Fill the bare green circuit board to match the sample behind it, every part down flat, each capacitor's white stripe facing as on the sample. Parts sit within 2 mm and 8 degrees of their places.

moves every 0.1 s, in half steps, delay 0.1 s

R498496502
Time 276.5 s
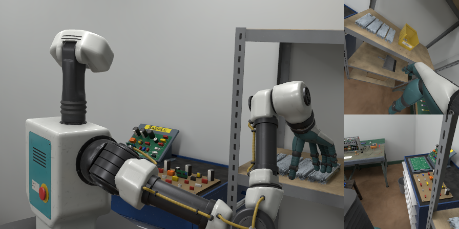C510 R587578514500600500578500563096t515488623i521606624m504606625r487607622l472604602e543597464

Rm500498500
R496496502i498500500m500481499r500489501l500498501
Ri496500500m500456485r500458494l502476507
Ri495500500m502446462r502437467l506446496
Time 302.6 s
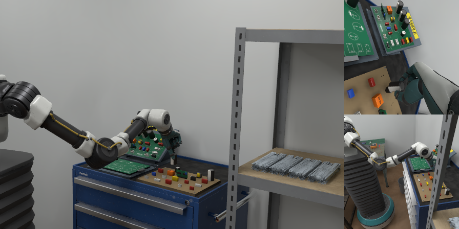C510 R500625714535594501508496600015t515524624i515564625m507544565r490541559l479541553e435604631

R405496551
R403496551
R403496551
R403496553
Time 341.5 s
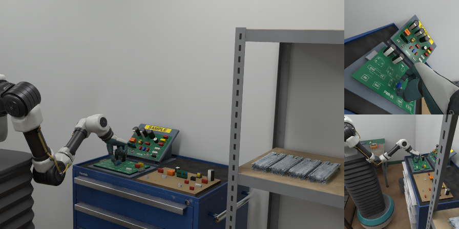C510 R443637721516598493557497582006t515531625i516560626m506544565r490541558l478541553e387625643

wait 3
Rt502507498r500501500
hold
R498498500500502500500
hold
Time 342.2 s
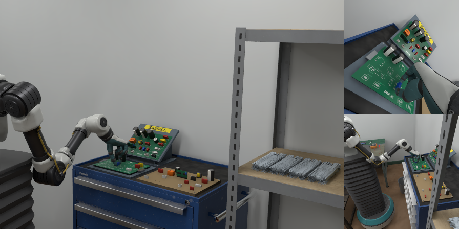C510 R443637721516598493557497582006t516531624i516560626m506544565r490542558l478541553e387625643

R498500500500502500500
R498502498
R498502498
R498500498
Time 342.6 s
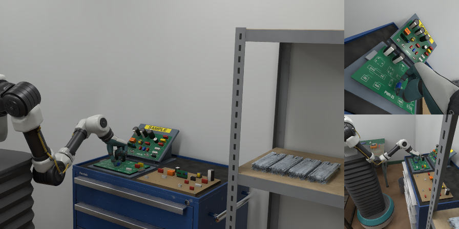C510 R443638722516599493558497581006t516531624i516560626m506544565r490542558l478541553e387625643

hold
R498498498
hold
hold
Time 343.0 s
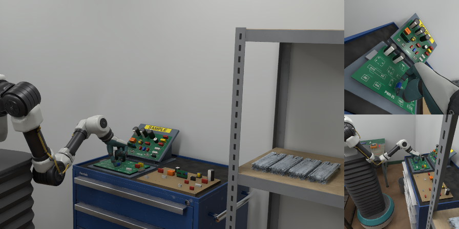C510 R443638722516598493558497581006t516531624i515560626m506544565r490542558l478541553e387625643

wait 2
R498500498
hold
Rt499507498
hold
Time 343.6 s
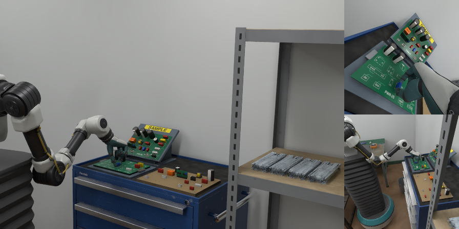C510 R443639721516598493558497581005t516532624i515560626m506544565r490542558l478541553e387625643

hold
R498494498
R498492498
R498490500
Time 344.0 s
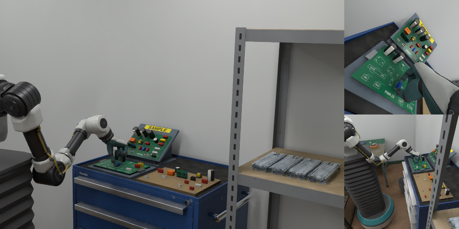C510 R443638721516598493558497581005t515532624i515560626m506544565r490542558l478541553e387625643

hold
hold
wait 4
R496498498
R496498498500500498500
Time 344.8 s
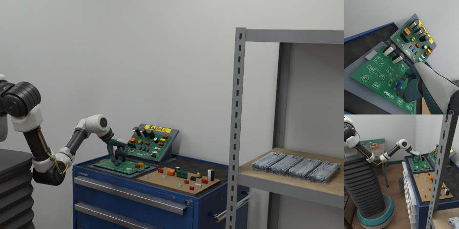C510 R443638722516598493558497581005t515532624i515560626m506544565r490542558l478541553e387625643

R496500498
R498500498
R498500498
hold
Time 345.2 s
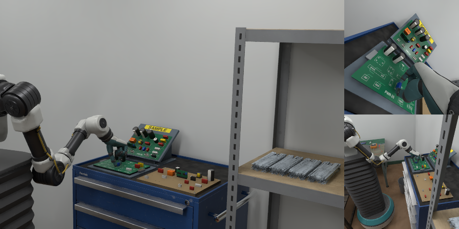C510 R443638721516598493558497581005t515532624i515560626m506544565r490542558l478541553e386625643

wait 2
R498498498
hold
R498498500
R496498500
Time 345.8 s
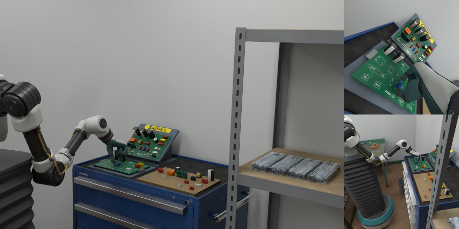C510 R443639721516598493558496581005t515532624i515560626m506544565r490542558l478541553e387626643

hold
hold
R498496498
R498498498t501507499
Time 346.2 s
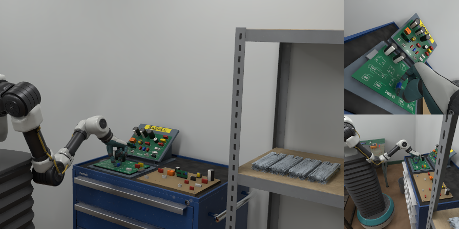C510 R443639722516598493558496581005t515532624i515560626m506544565r490542558l478541553e386626643

R498502498
R498502498500502500500
hold
hold
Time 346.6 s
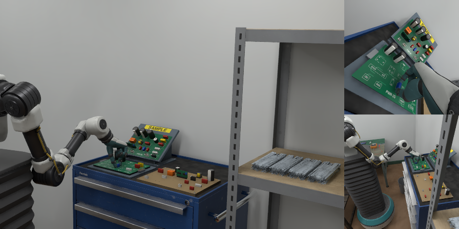C510 R443640721516598492558497581006t515532625i515560626m506544565r490542558l478541553e386626642

Rt501505498i501494498
Rt500502500i500498500
Rt500499500i500501500
R498494498t500497500i500503500
R500488498t500495500i499505500
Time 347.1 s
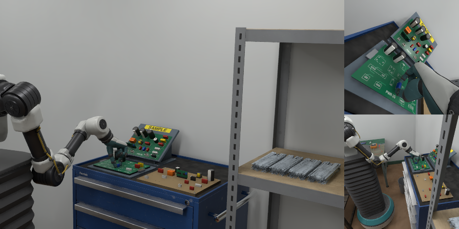C510 R443639721516598492559497581007t515530625i515562626m506544565r490542558l478541553e386626643

R504482496502504500500t500491499i499510499m500500502r500500502l500499502
R515478488502510500500t500494500i500508500l500498503
R526478481500516502500t500497500i500504500m500500507r500497504l500499502
R539478473500524502500r500498504l500500502
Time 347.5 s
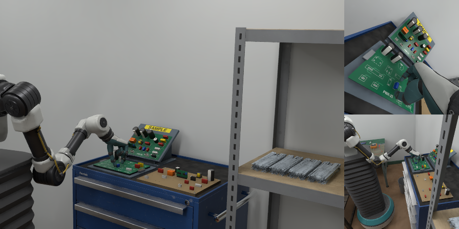C510 R445636720516598492562496578020t515523624i515571626m506544567r490542560l478540555e389625643

R552480466502530502500t500501500m500500505l501500502
R564482459504538502500r500500502
R571484454504542504500m500500502r500500502l500500502
R577488451504546504500r500500502l500500502
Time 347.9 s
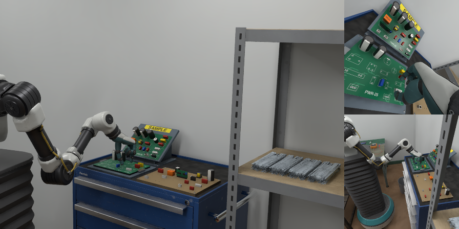C510 R459633711511599491581496558019t515523625i515571626m506543573r490540564l478539557e400624640

R579490449504548502500
R579492449504548502500
R579494447504546502500l501500501
R577494449504546502500
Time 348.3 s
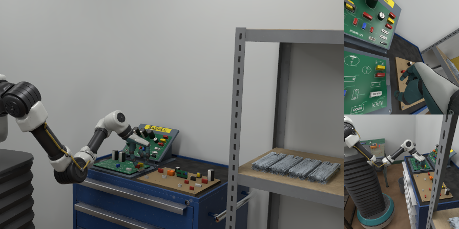C510 R476632701506599492596497527019t515523625i515571626m506543574r490540566l478539559e413620635

R577496449504548500500
R577496449504548500500
R579498447504546500500
R579496447506546497500
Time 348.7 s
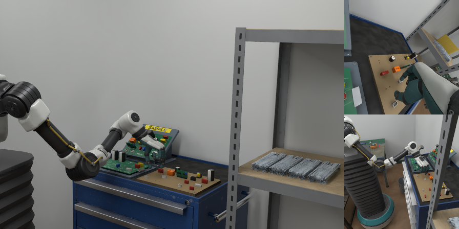C510 R493632690502600494600497493019t515523625i515571626m506543574r490540566l479539560e424614633

R577498447506546497500
R575500449504546498500
R571502452504544498500
R560504459504538498500
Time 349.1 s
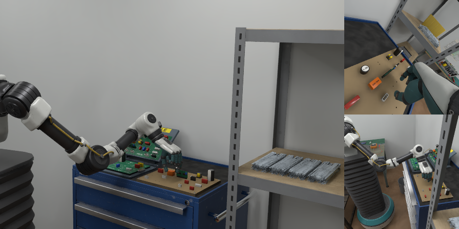C510 R508633681502600496593497464019t515523625i515571626m506543574r490540566l479539560e432606633

R550504464504532498500
R539506473502524498500
R524510481502516498500
R511510489500508498500
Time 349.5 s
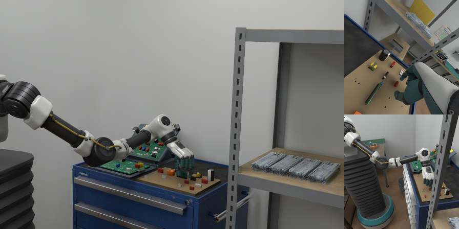C510 R519636674502600498583497444019t515523625i515571626m506543574r490540566l479539560e435601637

R501506494
R498502498500500498500
hold
hold
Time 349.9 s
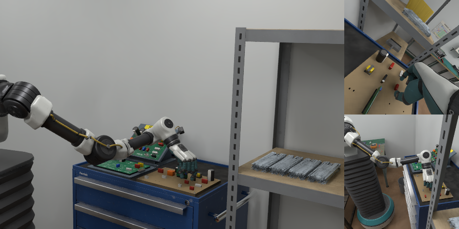C510 R519637673503600498582496443019t515523625i515571626m506543574r490540566l479539560e435601637

hold
hold
hold
R496494498
hold
R496494498
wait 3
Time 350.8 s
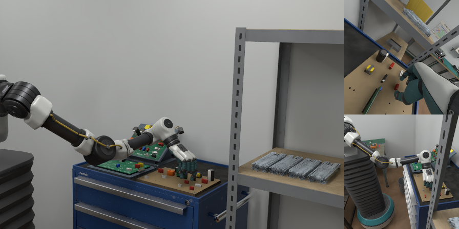C510 R519637673503600498582496443019t515523625i515571626m506543574r490540566l479539560e435601637

R498510498t500506500i500493500
R496520498
R496516498t500505500i501493500
Rt500505500i501493500
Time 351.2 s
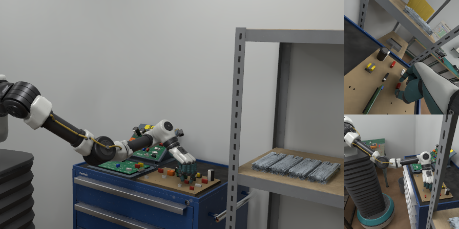C510 R519640673503600498582496443010t515529625i515564626m506543574r490540566l479539560e434602637

R498496498t500504500i501493500
Rt500505500i501493500
Rt500504499i500495498
Rt501507498i501492497m500500497r500500498l500500498
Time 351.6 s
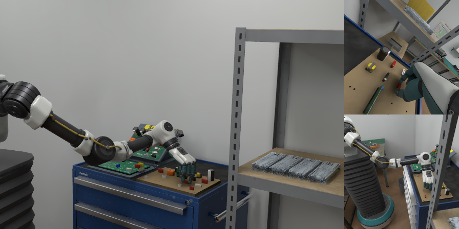C510 R519640673503600498582496443006t515530625i516560627m506544574r490540566l479539560e434602637

Rr500500497
Rt500510498i501491498m500500497r500500497l500500497
Rm500500497r500500497
Rm500500497r500500497l501501498
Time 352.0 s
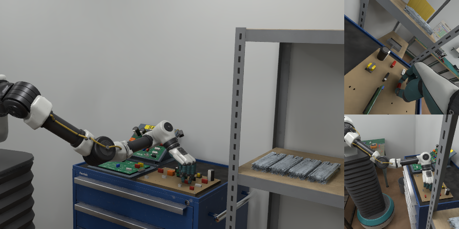C510 R519640673503600498582496443005t515531625i515560626m506544571r490540562l479540556e434602637

R496488498m500500497r500500497l501501498
R496480500
R488470503500496500500t502509497m500500497r500501498l500500498
R479466510500490500500
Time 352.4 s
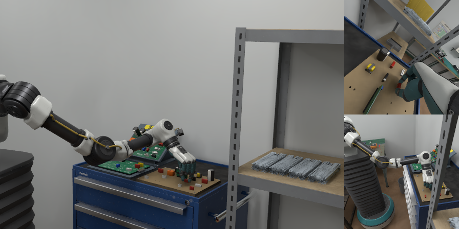C510 R518637674503600498583496444005t515531625i515560626m507544567r490540560l479540554e435602636

R462468520500480500500
R447470528500472500500
R436476535500466500500t500509498r500502499l500501499
R428480542500462500500
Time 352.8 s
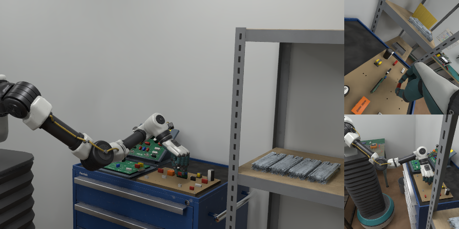C510 R509632680504600498592496460005t515531625i515560626m507544566r490541558l479541553e432607632

R423486547500458502500
R419488549500456502500
R419492547500456500500
R421494547500458500500
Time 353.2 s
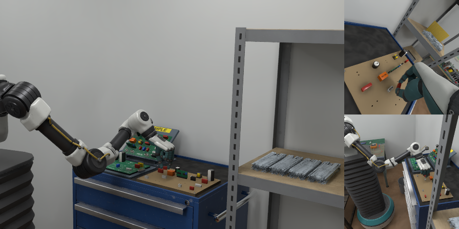C510 R493630690504600499599496490006t515531625i515560626m507544566r490542558l478541552e425614630

R421494547502456502500
R421494547502456502500
R419496549500456500500
R419498549500456500500
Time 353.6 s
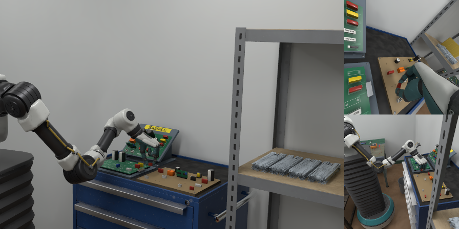C510 R477630700503600501598496522006t515531625i515560626m507544566r490542558l478541552e416619632

R419498549500456500500
R421498547500456500500
R421500547500456500500
R421502547502458502500
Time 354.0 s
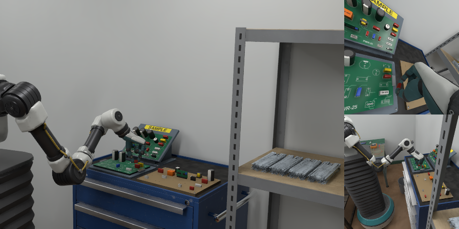C510 R460630711504600501586496552006t515531625i515560626m507544566r490542558l478541552e405623637

R423504547502458502500
R427506545500460500500
R434508540500464500500
R443512533500470500500
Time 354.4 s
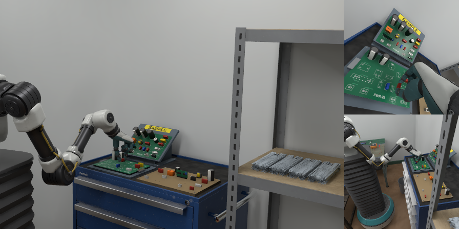C510 R444632721503600502565497576006t515531625i515560626m507544566r490542558l478541552e394625641

R457514525500476500500
R468516518502484500500
R481516508502490502500
R490514503
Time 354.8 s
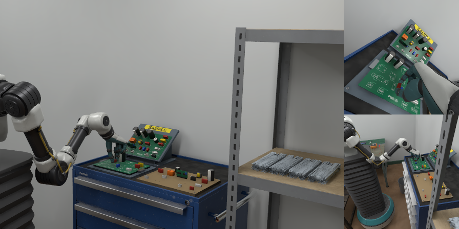C510 R438636725502600503557496582006t515531625i515560626m507544566r490542558l478541552e389625642

hold
R498502498
hold
hold
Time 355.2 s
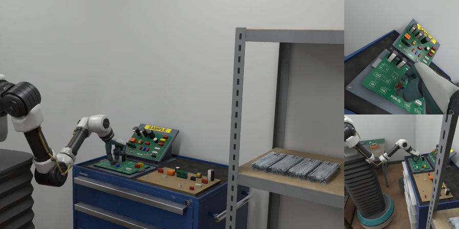C510 R438637724502600503557496582006t515531625i515560626m507544566r490542558l478541552e389626641

hold
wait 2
R498496500502502498500
R496496500504502496500
R496500498
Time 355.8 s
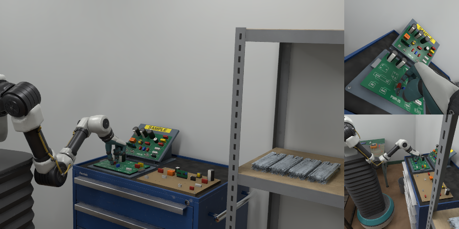C510 R438637725503600505557494582006t515531625i515560626m507544566r490542558l478541552e388626641

R498500498
R498502498
R498502500
hold
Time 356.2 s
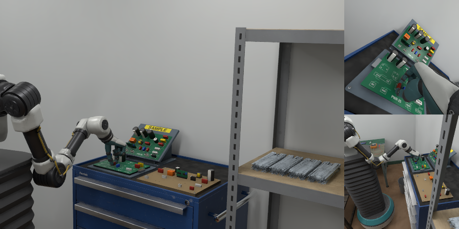C510 R438638725503600505557494582006t515531625i515560626m507544566r490542558l478541552e388626640

hold
hold
R498500498
R498504498
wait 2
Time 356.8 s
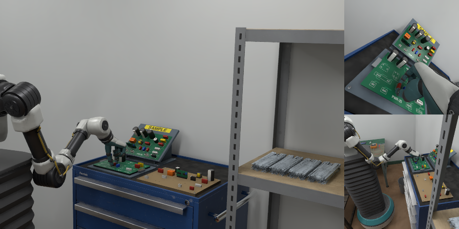C510 R438639725503600505557494582006t515531625i515560626m507544566r490542558l478541552e388627640

hold
Rt501504499i501495499
R496494498t499500500i500499500
Rt500498500i500502500
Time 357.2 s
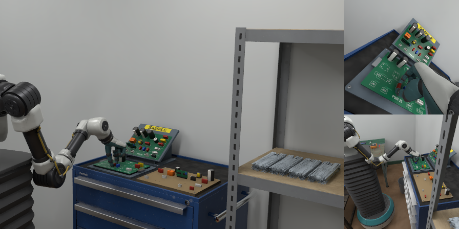C510 R438639725503600505557494582006t515531625i516560627m507544566r490542558l478541552e388627640

Rt500496500i499504500
R500490498t500490500i499512499m500500502r500500502l500500502
R504484496500504500500t500492500m500501503
R513478488500508500500t500497500i500506499m500501504r500497504l501497503
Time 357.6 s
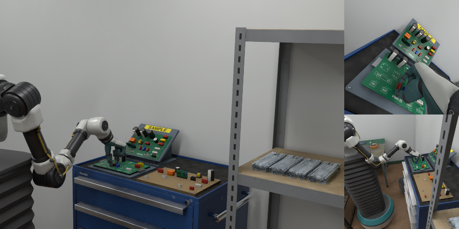C510 R439638724503600505558494581020t515522625i515570626m507544568r490542559l478541554e388626640

R522478479500512498500m500501504r500498504l501498503
R535478468500520498500m500500502l500500503
R546482459498526498500i500499500m499500502r500500502l500500503
R557484451498532498500r500500502
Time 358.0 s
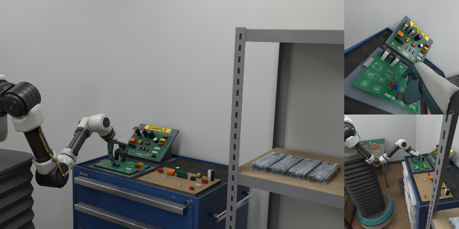C510 R446634718505600504568494573020t515523625i515571626m506545571r490540563l479540558e394626638

R564486444496536496500m500500502r500500502
R568490442496538496500l500500501
R570490442496538498500
R570492442496538498500m500499501
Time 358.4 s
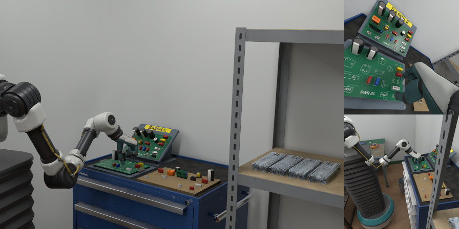C510 R459633708507600500583494555020t515523625i515571626m506544573r491540565l479539559e405625632

R570492440494540499500r500500501
R570494440494540499500m500499501
R572494442496538498500
R572496442496538498500
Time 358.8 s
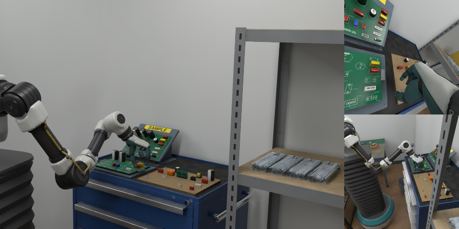C510 R474632695506600495595496529019t515523625i515571626m506543574r491540566l478539559e416621626

R572496440494540499500
R570496442494540499500
R572496442494540499500
R572498442496538500500
